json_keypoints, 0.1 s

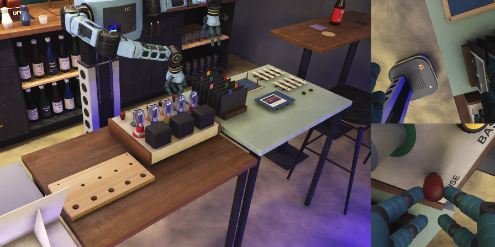R 445 91 117, -8 21 -97, -93 -37 0, 19, tips 18 -17 132, 19 18 132, -19 13 131, -19 -14 131. L 372 400 305, 0 0 -100, 93 -37 0, 112, tips 19 66 131, 19 -66 131, -19 -66 131, -19 66 131. Base. Camera 1570 -1032 952, -57 62 -54, 70 71 7
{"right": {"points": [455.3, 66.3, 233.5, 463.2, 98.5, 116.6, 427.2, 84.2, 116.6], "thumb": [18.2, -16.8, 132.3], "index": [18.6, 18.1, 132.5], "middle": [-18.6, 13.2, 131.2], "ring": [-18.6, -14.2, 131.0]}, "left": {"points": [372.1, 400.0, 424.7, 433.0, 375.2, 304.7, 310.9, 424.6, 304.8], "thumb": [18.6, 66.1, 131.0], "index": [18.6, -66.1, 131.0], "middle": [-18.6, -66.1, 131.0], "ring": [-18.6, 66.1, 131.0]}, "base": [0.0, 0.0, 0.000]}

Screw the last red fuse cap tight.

{"right": {"points": [455.3, 66.2, 230.8, 454.8, 95.1, 113.9, 434.8, 87.0, 113.9], "thumb": [18.2, 5.2, 119.3], "index": [18.6, -16.9, 110.5], "middle": [-18.6, -15.8, 112.2], "ring": [-18.6, 14.8, 112.0]}, "left": {"points": [372.1, 399.9, 424.7, 433.0, 375.2, 304.7, 310.8, 424.5, 304.8]}}
